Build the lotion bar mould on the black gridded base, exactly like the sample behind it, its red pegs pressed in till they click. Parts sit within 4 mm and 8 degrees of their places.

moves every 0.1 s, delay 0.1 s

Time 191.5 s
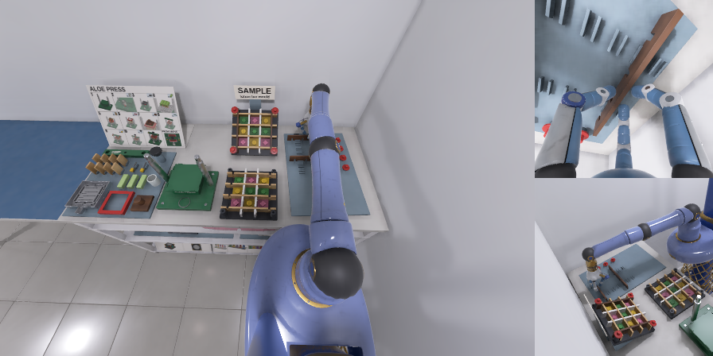C557 R555673435500600510499490599027t500478646i519511647m482511647e545610348 E501557

R499502500
hold
hold
hold
Rt500508500i494497500m506497500
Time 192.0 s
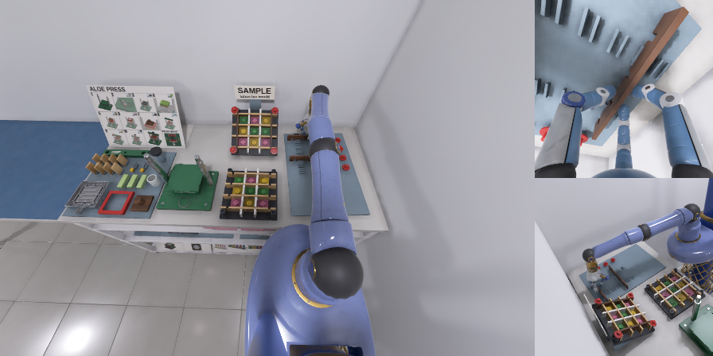C557 R554674435500600510499490599027t500478646i519511647m481511647e545611348 E501557

Rt500512498
Rt500512497i494497500m506496500
Rt500513495m503498499
Rt500513495i496496498m504497498
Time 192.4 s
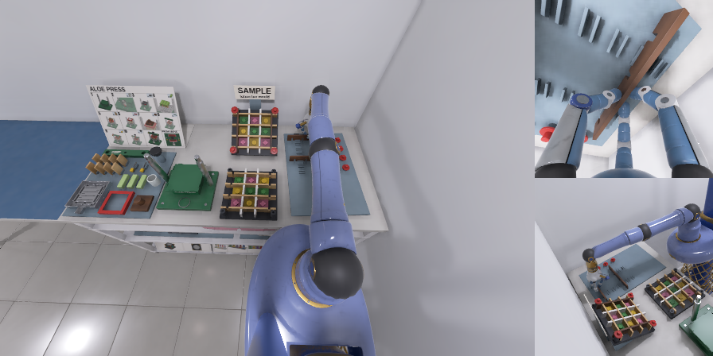C557 R554674435500600510499490599014t500488645i514509648m486509648e545611348 E501557

Rt500512495i495494497m505494497
Rt500512495i493490496m506491496
Rt500513494i494488495m507488494
Ri494486494m506486494
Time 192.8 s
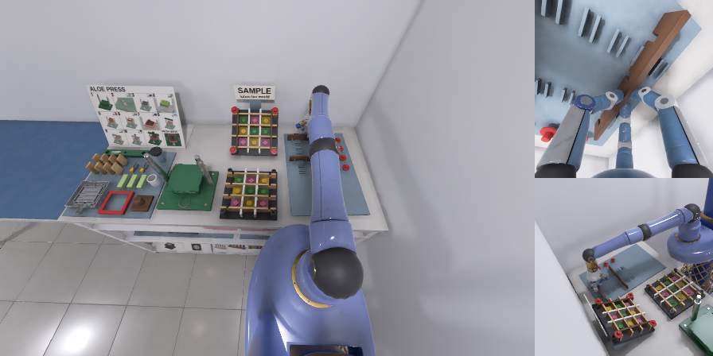C557 R554674435500600510499490600011t500491646i513510648m487510648e545611348 E501557

hold
hold
R500494500
R500487500
